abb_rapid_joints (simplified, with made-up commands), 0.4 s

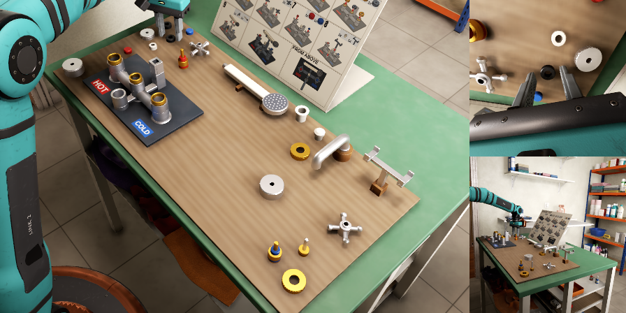R joints -33 18 89 0 73 3, 702 418 31, -1 0 -100, -50 87 0, 41. Camera 198 -506 790, 39 49 -78, 79 -61 1
MoveAbsJ [-33.0,17.8,88.8,0.2,73.5,2.9], v10, fine, tool0;
g_MoveTo 41.0;

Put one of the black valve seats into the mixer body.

MoveAbsJ [-33.0,17.8,89.3,0.3,72.7,2.9], v20, fine, tool0;
